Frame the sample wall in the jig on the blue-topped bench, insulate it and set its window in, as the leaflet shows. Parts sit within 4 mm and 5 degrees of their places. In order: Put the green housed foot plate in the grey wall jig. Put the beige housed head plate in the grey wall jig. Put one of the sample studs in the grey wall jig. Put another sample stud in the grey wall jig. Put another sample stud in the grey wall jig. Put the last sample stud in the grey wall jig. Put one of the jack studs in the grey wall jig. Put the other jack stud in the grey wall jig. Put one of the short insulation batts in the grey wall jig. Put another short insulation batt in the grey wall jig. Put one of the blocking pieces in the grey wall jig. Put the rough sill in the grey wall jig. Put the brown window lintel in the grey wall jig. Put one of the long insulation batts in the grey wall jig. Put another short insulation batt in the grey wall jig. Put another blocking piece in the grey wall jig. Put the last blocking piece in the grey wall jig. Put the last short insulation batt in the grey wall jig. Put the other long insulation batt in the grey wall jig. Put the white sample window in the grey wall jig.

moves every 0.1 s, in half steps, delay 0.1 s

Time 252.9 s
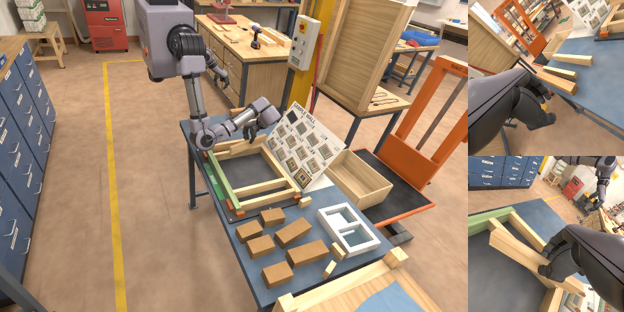C539 R533689516500600500447500585014t514533624i522562626m505562625r488543556l472540551e476653467 L498678647500600500401500513028t515475624i522432625m505432625r489460566l473463559e401651627

B498489447
Rt503517494 B498490456
B499493470
B500496482
hold
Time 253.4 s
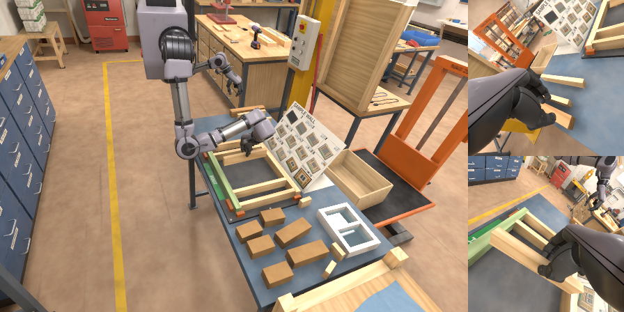C539 R528689493500600500464500593014t515533624i522562626m505562625r488543556l472540551e463653455 L517679628500600500405500531028t515475624i522432625m505432625r489460566l473463559e417651625

Rt502519493i499489496
hold
hold
Rt503520493i499489496m500490496
hold
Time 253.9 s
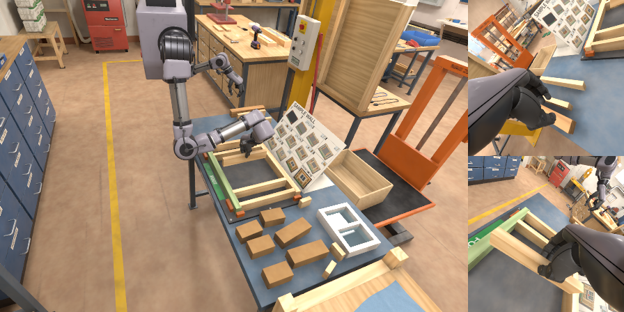C539 R527689492500600500465500594014t515533624i522562625m505562625r488543556l472540551e462653455 L518678627500600500405500532028t515475624i522432625m505432625r489460566l473463559e418651625

Rt503521493
hold
hold
R508500479
R519500456
R530498431t502520493
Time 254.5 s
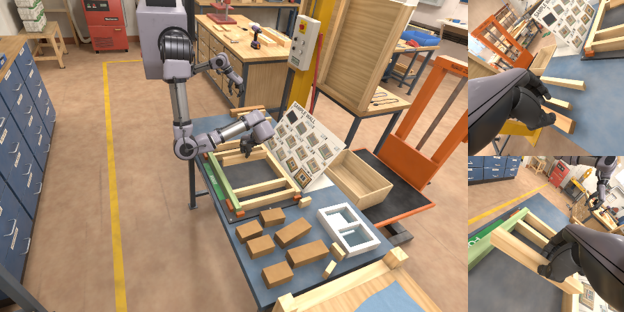C539 R528689491500600500465500594014t515533624i522562625m505562625r488543556l472540551e462652453 L518678627500600500405500532028t515475624i522432625m505432625r489460566l473463559e418651625

R534500418
R535504413
R531506424501500502500
R521512450
R511520475
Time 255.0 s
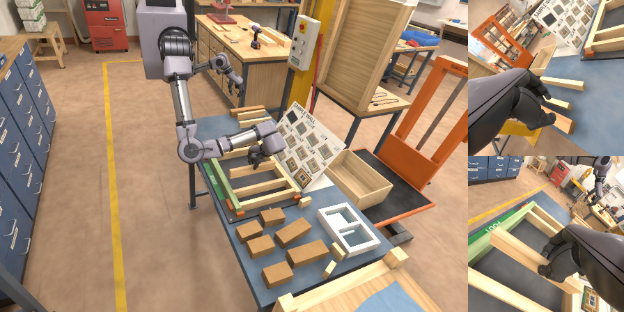C539 R536690470500600500465500593014t515533624i522562625m505562625r488543556l472540551e470642435 L518678627500600500405500532028t515475624i522432625m505432625r489460566l473463559e418651625

R502514490
R499504498
hold
hold
R496508502497498499500
